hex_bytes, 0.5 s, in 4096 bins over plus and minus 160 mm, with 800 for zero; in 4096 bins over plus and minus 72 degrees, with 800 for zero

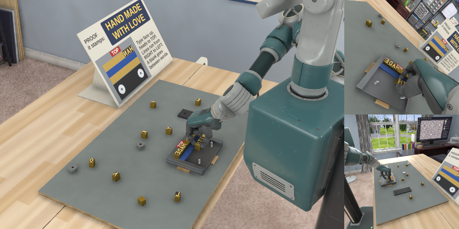R 77 836 1024, -1 100 4, -88 -3 48, 6, tips 15 32 124, 16 61 125, 6 44 64, -10 42 58, -22 42 52. Camera 885, 0 58 82, 100 0 0

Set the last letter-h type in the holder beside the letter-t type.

7F7802804800800800E627F578981A7F486A814800800800800800800800800800
